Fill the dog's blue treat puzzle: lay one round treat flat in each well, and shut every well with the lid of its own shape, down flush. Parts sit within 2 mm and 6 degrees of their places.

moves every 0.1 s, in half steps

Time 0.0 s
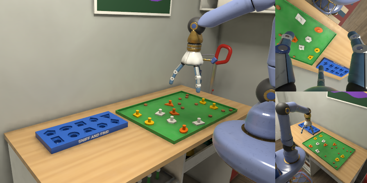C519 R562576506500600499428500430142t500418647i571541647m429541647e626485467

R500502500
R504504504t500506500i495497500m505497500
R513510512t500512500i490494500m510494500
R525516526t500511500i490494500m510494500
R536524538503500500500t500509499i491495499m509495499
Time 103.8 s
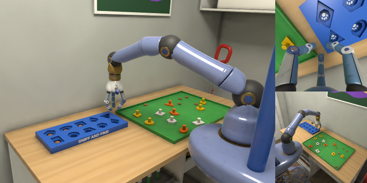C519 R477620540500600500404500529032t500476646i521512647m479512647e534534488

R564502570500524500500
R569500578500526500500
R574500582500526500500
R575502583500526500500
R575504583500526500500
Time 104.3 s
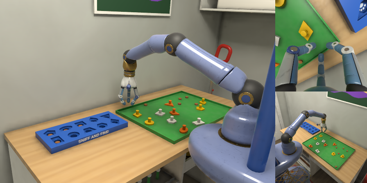C519 R493620558500600500413500549032t500476646i521512647m479512647e541533498

R575502583501526499500
R574502582501526499500
R569504575500524500500
R561506567501522501500
R548510551501518501500
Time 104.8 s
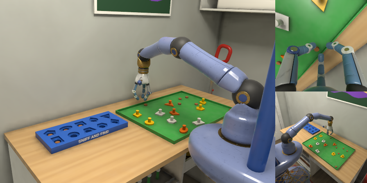C519 R514621581500600500428500569032t500476646i521512647m479512647e549538511

R535512539500512500500
R520516522501506499500
R507516507e494508500
R500512500
R499506499500500500500
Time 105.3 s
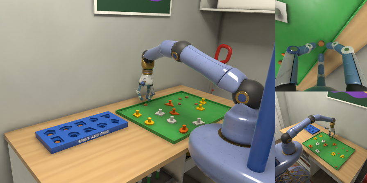C519 R518623586500600500432500573032t500476646i521512647m479512647e551543514

R500502500
hold
R500504500
R501512501
R501522501
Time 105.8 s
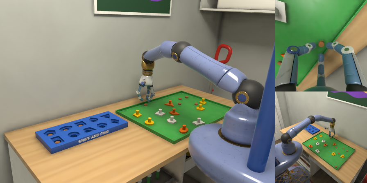C519 R519625586500600500432500573032t500476646i521512647m479512647e551543514

R500532503
R500536503
R501532501
R501522501
R500514500
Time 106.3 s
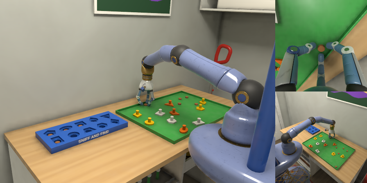C519 R519632587500600500432500573032t500476646i521512647m479512647e550547516

R500510500
hold
hold
Rt500505500i496497500m505497500
hold
Rt500505500i496497500
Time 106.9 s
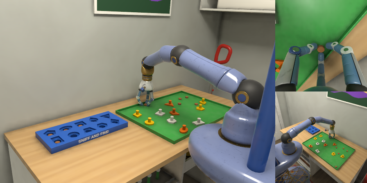C519 R518633587500600500432500573027t500480647i519512647m482510647e550547516

Rt500505500i495497500m505497500
Rt500504500i494497499
Rt500501500i498498499m501499500
Rt500503498i494496497m505497497
Rm505496496
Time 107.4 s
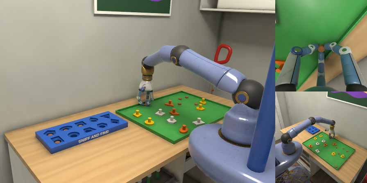C519 R519633587500600500432500573019t500483647i516509647m486509647e550547516

Rt500505498i495497498m506495497
hold
Rm505496498
hold
hold
R500492500
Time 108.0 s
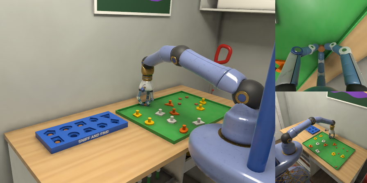C519 R519633587500600500432500573018t500484646i516509646m486508646e550547516

R500478497499500501500
R491460489499498501500
R481452476500494500500
R464456451500490500500m505495497
R448468430500486500500
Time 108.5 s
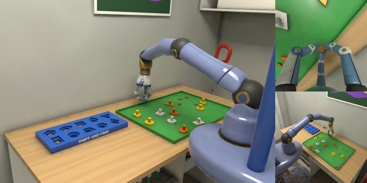C519 R515623581499600500429500570018t500484646i515509646m486508646e549539511

R438482415500482500500
R433494408500480500500
R433500408499480499500e466474440
R432502407499480499500
R430502405500480500500
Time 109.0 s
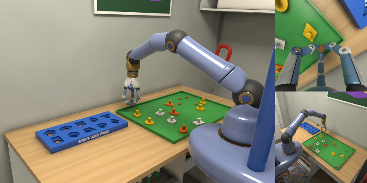C519 R495620555499600500417500555018t500484646i515509646m486508646e541530495

R430502405500480500500
R432500407499480499500
R430500408499480499500i497498499m505495497
R430502408500480500500
R433502408499480501500
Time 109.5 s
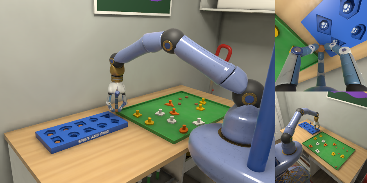C519 R477620530500600500408500539018t500484646i516509647m486507646e534528482

R433502408499480501500
R432502407500480500500
R430502405500480500500e474522452
R433504408499480501500
R439506416499482501500
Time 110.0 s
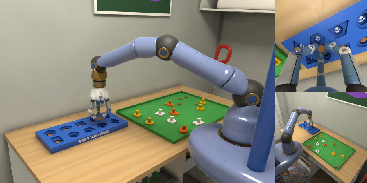C519 R459620506500600500402500521018t500484646i516509647m486507646e528533471

R448510427499484501500
R458516443499488501500
R470522460500492500500
R484524479
R496520493
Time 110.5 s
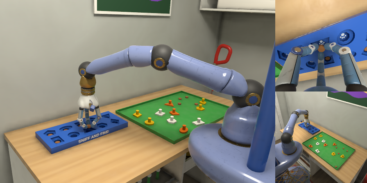C519 R451624494500600500401500513018t500484646i516509647m486507646e523541466

R500512500500498503500
hold
hold
hold
R500506500
R499510501500500497500
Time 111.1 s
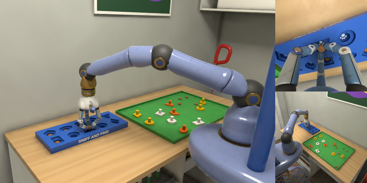C519 R450626494499600500401499512018t500484646i516509647m486507646e523541466

R499510501
hold
R500504500
hold
hold
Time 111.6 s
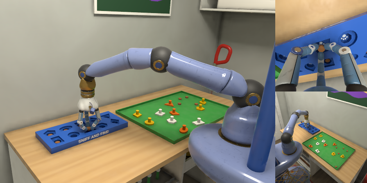C519 R450627495501600500401501512018t500484646i516509647m486507646e523543466

hold
Rt500504498i498498499m504496498
Rt500501500i499499500m501499500
Rt500499500i501500500m499500500
Rt500499500i501501500m499501500
Rt500498500i502501500m498501500
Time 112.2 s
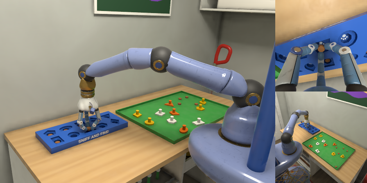C519 R450627495500600500401500512020t500482647i516509647m485508647e523543466

Rt500498500i502502500
Rt500496500i503502500m496502500
Rm496502500
Rt500497500m497502500
hold
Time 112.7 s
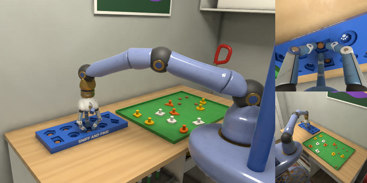C519 R450627495500600500401500512029t500477647i520511647m480511647e523543466

hold
hold
R499496499500492503500t500495500i504502500m496503500
R494490497499484507500t500490500i509505500m491506500
R493490496499478510500t500486500i513507500m488508500
R490492496497474511500
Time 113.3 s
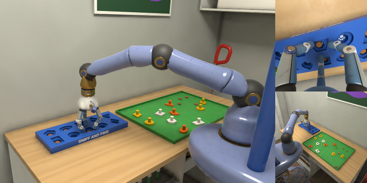C519 R449626494497600499400497505043t500470647i525514647m475514647e524540467

R489492495497470511500
R489494495497468514500
R489494495497468514500
R489496495497468514500
R487500496497470514500
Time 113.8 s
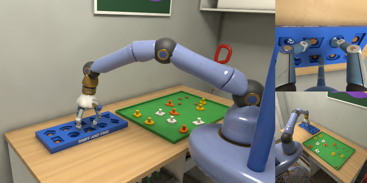C519 R446623492485599494405484474060t500462647i533519647m468519647e526535469

R489502495496472513500
R491504497497476511500
R494508497497480509500
R496514499
R499522499
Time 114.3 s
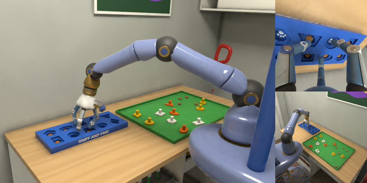C519 R443624491478597489413475457060t500462647i533519647m467519647e528535473

R500522500501500501500
R500516500
R500510500500500500500
R500508500
R499506499
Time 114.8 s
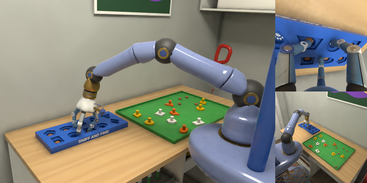C519 R443628491478597489413475456060t500463647i533519647m467519647e527536474

R499506496
R497506494
R497506494
R496506496
R496506496
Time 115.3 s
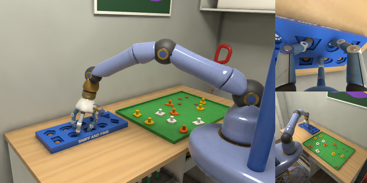C519 R442628490478597489413476456060t500463646i533519647m467519647e527537473

hold
R499504496t500498501
hold
R499504499
R500502500t500498500
hold
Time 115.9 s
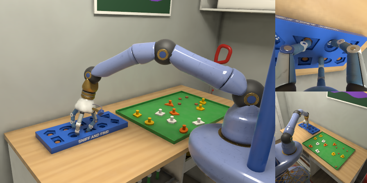C519 R442628490478597489413475456060t500462647i533519647m467519647e526537472

R501502501
R501500501
R500498500
R500494500t500501500
R500484500
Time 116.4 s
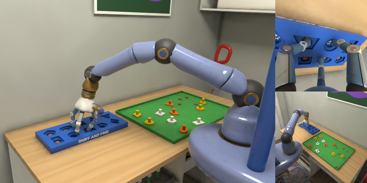C519 R442627490478597489413475456061t500461647i533519647m467519647e527536473

R501478501
R513482504504500493500
R526492505508500486500
R535496504511500480500
R541500506512500476500
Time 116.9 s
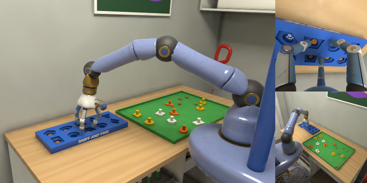C519 R448623491488599495411487455060t500462647i533519647m467519647e527534470

R538504506511500477500
R531508505510500481500
R520506502505500489500e495506485
hold
hold
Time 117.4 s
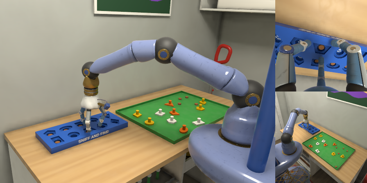C519 R454624492499600500411499455060t500462647i533519647m467519647e526535466

R501502501
R500502503501500499500
R496502510508500500500
R491502521516500498500
R489502531523500497500
R488504536527500498500
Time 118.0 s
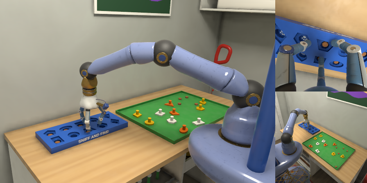C519 R453624496501599510411506455060t500462647i533519647m467519647e525538464

R489504531525500500500
R489506526521500501500
R493516516513500501500
R497522506506500500500
R500520500
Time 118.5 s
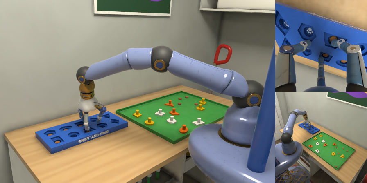C519 R451626503502597525411513457060t500462647i533519647m467519647e523542461

R501516499
R501512499
R500508500
R500508503
R501508504
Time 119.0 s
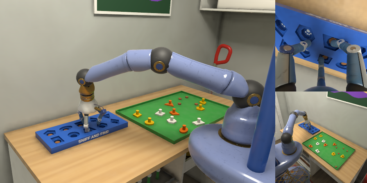C519 R451628502501597525411512457060t500462647i532518646m467519647e522543461

R503506506i501501501
R503506506i501502501
Ri502502501
R501506504
R500506506
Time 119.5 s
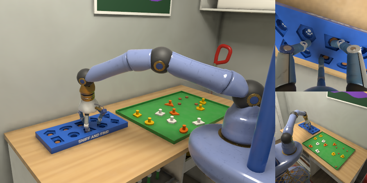C519 R451628503501597524411512457060t500462647i532519646m467519647e522543462

hold
R501504504i502501501
R501504501
R501502501
hold
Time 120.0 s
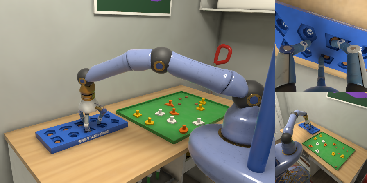C519 R451628504501597525411512457060t500462647i532519646m467519647e522543462

R500502500
R500500500
R500498500
R500494500
R500486500i500499500
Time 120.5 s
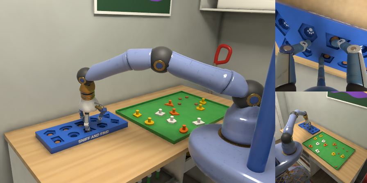C519 R451627504502597525411513457061t500462647i534520647m467519647e523542462

R501480499499500499500i499499500
R504482487492500500500
R507490476484500502500
R511496466477500500500
R513502460475500500500
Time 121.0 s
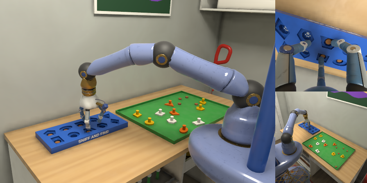C519 R453623498501599513411507456061t500462647i533519647m467519647e524538464

R511504463475500500500
R509506470479500502500
R505506483486500500500
hold
R500502500
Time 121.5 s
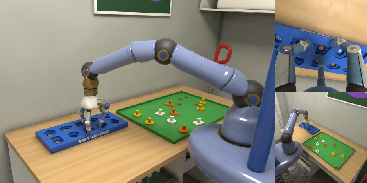C519 R454624492501600500411501455060t500462647i533519647m467519647e526536467

hold
Rt500503500i497498500m503498500
R501492501t500509500i492495500m508495500
R507482504501500501500t500504499i498499499m502498499
R526484516t500505499i493496498m506496498
R546490533t500502500i497499500m502498500
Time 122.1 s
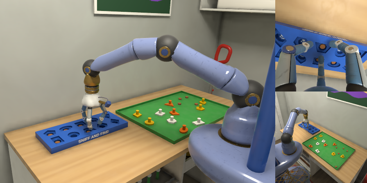C519 R456621493500600501411500455048t500468646i528516646m472516646e528532467

R565496548t500504500i496498500m503498500
R577498558t500504501i497498501m503499501e536446518
R586498563t500501500i499499500m501500500e539450520
R590500568t500504499i494497498m506497498e540454528
R592502569t500502500i499499500m502499500e542460532
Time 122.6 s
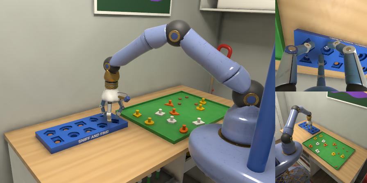C519 R474620507499600501411500455040t500472647i524513647m476514646e538518473

R592500569t500503499i497498499m503498499e542464532
R592502566t500503499i496498499m503498499e540470530
R593502568t500500501i501501501m499500501e539474532
R592502569e540478533
R592500569t500498501e539482535
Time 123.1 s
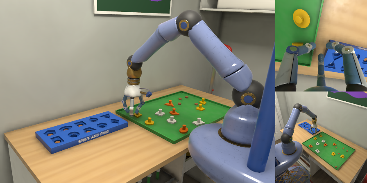C519 R501620527499600500411499455034t500475647i521512646m479512646e549510482

R593502568e539484535
R593502568e539488535
R593502568e537492536
R592500569e537494536
R592502569e537496536
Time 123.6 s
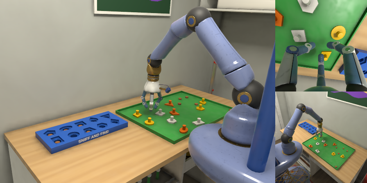C519 R523620543499600500411499455036t500474647i523513647m478513647e559507491

R592502569e536500538
R592502566499500499500
R592502566
R592504566
R593502568
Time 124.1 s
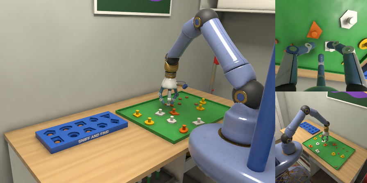C519 R548620561499600500411499455036t500474647i523513647m478513647e570509502

R592502566
R592502569
R592502569
R593504568e536526538
R592504566
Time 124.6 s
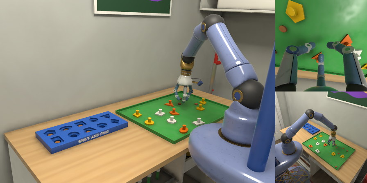C519 R575621581499600499411499455036t500474647i523513647m478513647e580514514

R592504566
R585504562
R573506554
R556508543
R543512530
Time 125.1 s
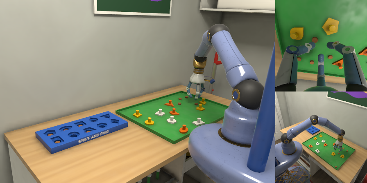C519 R595621596499600499411499455036t500474647i523513647m478513647e591524524

R524516518
R509518505
R501512501
hold
hold
hold
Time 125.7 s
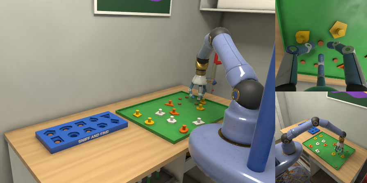C519 R599624598499600500411499455036t500474647i523513647m478513647e593527526

R499512501
R500524503500500497500
R500532503
R501534501
R500530500
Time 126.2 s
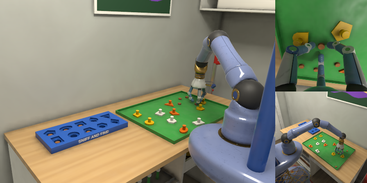C519 R599630599501600500411501455036t500474647i523513647m478513647e592530527

R500524500
R500514500
R501508499
hold
R500504500
Rm500501500
hold
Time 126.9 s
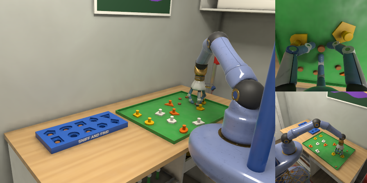C519 R599633599501600500411501455036t500474647i522513647m478513647e592532528

Rt500503500i497498500m503499500
Rt500509500i492495500m508496500
Rt500503499i498499499m502499499
Rt500505498i492495497m506496497
Rt500504498i492495496m506496497
